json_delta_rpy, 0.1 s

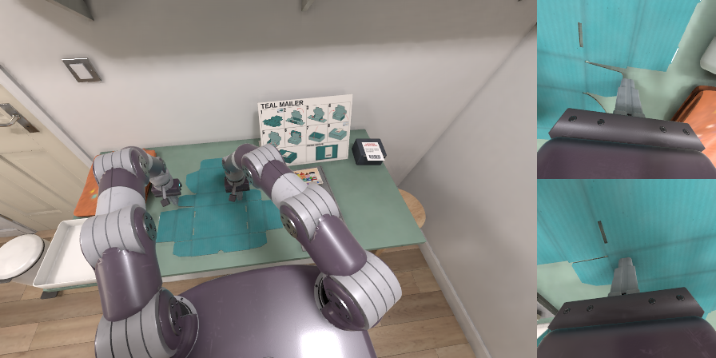R 530 24 15, 0 0 -100, 5 100 0, 0. L 545 291 30, 1 2 -100, 4 100 2, 0. Base. Head -10 54. Camera 14 -10 846, 57 -10 -81, -17 -98 0

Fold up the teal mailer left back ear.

{"left": {"position": {"x": -0.1, "y": -4.5, "z": 7.5}}}
